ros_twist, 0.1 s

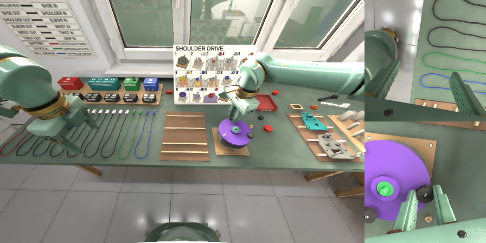R 555 -219 104, -1 0 -100, 95 31 -1, 25. L 410 298 172, 0 0 -100, 100 -9 0, 77. Base. Head 0 51. Camera 211 0 496, 63 0 -78, 0 -100 0

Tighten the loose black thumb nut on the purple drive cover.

right_twist: {linear: {x: -0.003, y: -0.001, z: -0.001}, angular: {x: -0.03, y: 0.00, z: -1.97}}
right_gripper: {position: 0.000}
left_twist: {linear: {x: 0.000, y: 0.000, z: 0.000}, angular: {x: 0.00, y: 0.00, z: 0.00}}
left_gripper: {position: 0.077}
cmd_vel: {linear: {x: 0.000, y: 0.000}, angular: {z: 0.00}}
head: {pan: 0.00, tilt: 0.00}
